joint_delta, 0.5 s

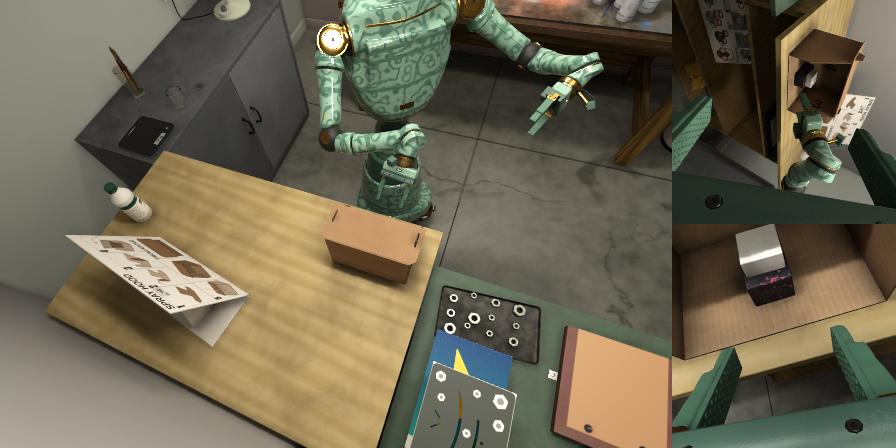R joints 50 22 -56 99 60 -146 142, 540 -213 85, 54 -52 -67, -68 -73 2, 71. L joints 35 43 -5 96 127 -98 -104, 508 266 208, 36 -81 -46, 21 -41 89, 108. Torso joints 486. Base. Camera 1116 -438 1114, -47 2 -88, 28 95 -12

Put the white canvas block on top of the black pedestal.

done
